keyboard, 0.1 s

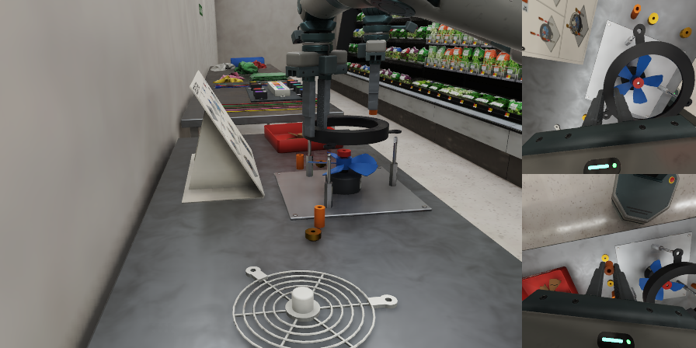R 295 195 1144, 0 100 0, -24 0 -97, 20. L 113 208 912, -1 100 0, 85 1 53, 23. Camera 1189, -1 32 95, 100 3 0

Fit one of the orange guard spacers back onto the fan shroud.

R> x20 L> f1 x23
